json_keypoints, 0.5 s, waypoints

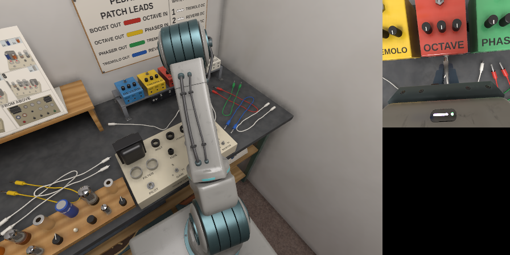R 673 -225 104, 34 2 -94, 6 -100 0, 10. Base. Head -30 50. Camera -9 111 666, 56 -32 -76, -50 -87 0
{"arm": {"points": [632.0, -227.8, 216.9, 672.4, -209.9, 104.3, 674.2, -240.3, 104.2]}, "base": [0.0, 0.0, 0.000], "head": [-0.523, 0.866]}

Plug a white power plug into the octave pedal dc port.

{"arm": {"points": [644.7, -228.1, 216.6, 685.9, -214.7, 104.3, 687.2, -234.7, 104.1]}, "base": [-0.1, 0.0, 0.000]}
